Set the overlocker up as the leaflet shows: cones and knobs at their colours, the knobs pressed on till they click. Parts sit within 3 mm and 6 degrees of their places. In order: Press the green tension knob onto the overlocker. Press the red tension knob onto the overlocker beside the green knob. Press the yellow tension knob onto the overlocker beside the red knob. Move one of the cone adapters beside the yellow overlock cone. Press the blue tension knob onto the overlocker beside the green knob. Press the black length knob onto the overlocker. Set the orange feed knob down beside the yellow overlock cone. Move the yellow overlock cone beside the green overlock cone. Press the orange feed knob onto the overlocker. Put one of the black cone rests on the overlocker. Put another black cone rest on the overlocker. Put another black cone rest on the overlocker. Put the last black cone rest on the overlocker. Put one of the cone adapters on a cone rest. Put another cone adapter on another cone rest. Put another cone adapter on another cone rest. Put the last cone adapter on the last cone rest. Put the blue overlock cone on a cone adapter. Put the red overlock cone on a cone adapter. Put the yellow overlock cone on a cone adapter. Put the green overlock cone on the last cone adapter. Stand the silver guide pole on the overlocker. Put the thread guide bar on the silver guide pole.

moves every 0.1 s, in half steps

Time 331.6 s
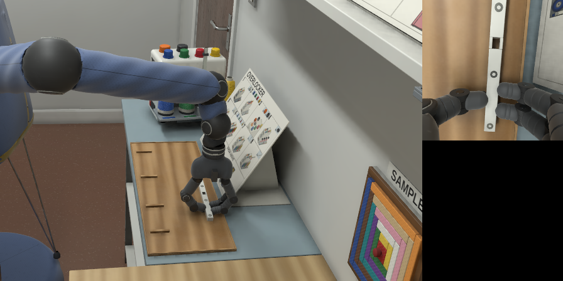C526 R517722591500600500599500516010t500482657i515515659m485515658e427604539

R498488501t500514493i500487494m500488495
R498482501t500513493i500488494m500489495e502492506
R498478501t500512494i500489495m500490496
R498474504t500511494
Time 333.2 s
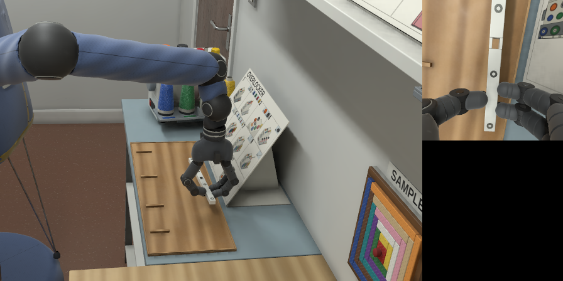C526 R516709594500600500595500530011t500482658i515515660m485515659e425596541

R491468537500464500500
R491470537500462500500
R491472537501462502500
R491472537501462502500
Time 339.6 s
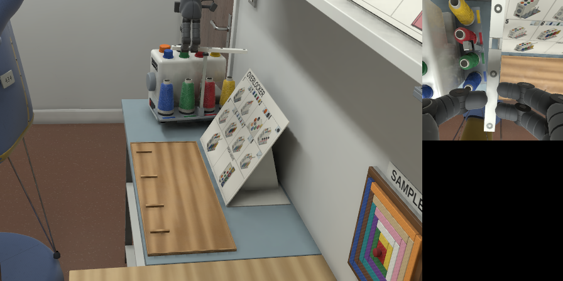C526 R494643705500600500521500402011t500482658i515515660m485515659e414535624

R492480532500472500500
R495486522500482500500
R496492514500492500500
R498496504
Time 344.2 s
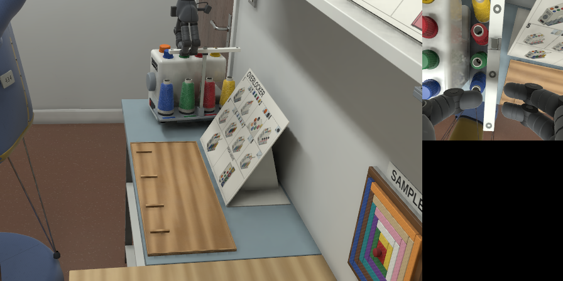C526 R492649712502600500533499406027t500475658i515524660m485524660e415536629

R489472499t500487505i500516508m500516508
R468468492t500485509i500514508
R448472485i500510507m500510507e469482474
R429476477e462478458
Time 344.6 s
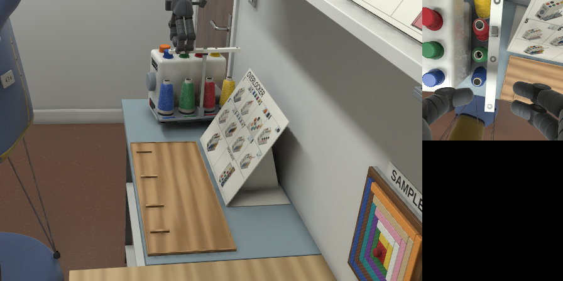C526 R486644710502600500533499406058t500459666i515539668m485539668e410532625

R414480471e461480447
R407484469e465488439
R405486473500500503500e484504428
R409488478e491508433
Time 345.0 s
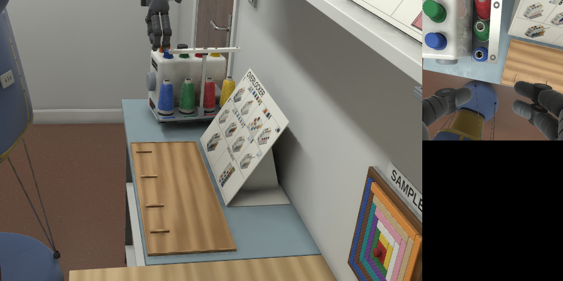C526 R467640704503600500533499406060t500458668i515541669m485541669e402530611

R417490479
R432492485
R451494493
R475496497
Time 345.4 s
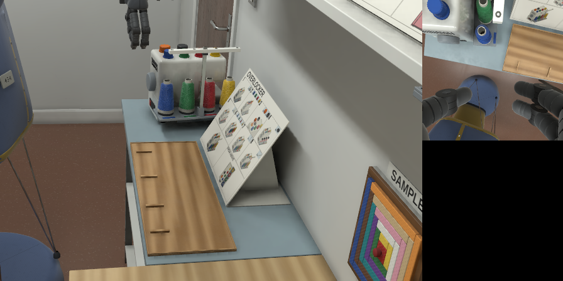C526 R453639700503600500533499406060t500458668i515541669m485541669e398529602

R491498502
hold
hold
hold
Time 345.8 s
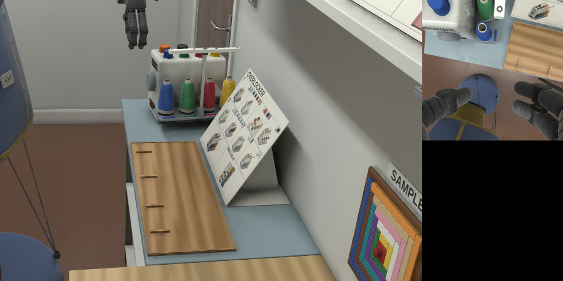C526 R451639700502600500533499406060t500458668i515541669m485541669e398529601

hold
hold
hold
hold
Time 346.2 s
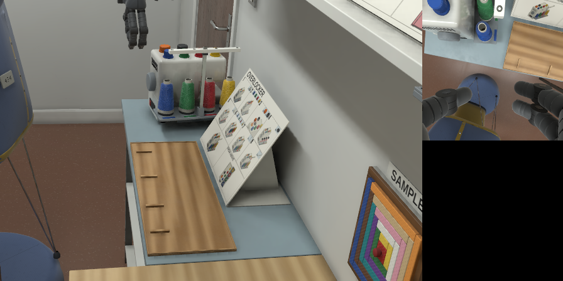C526 R451639700501600500533499406060t500458668i515541669m485541669e398529601

hold
hold
hold
hold
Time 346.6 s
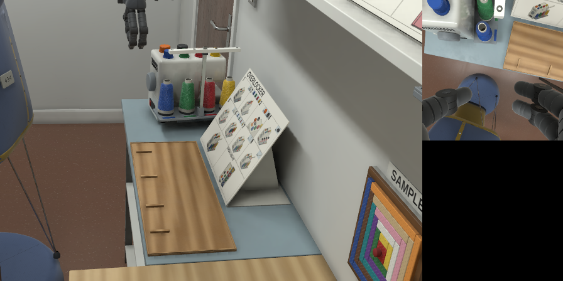C526 R451639700501600500533499406060t500458668i515541669m485541669e398529601

done
